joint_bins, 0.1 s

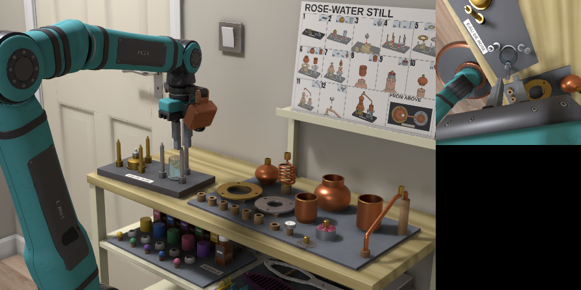R joints -21 -21 122 0 79 110, 416 140 129, 0 0 -100, 100 3 0, 22. Camera -443 -1133 598, 58 76 -29, 80 -61 0

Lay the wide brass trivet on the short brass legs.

132 129 127 128 128 115 50
